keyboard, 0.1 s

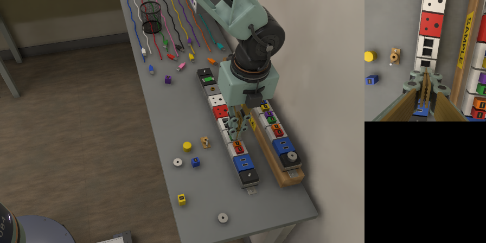R 160 751 562, 0 100 0, 97 0 25, 0. Base. Camera 817, 1 78 62, 100 -1 0

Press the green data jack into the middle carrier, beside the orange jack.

> f4
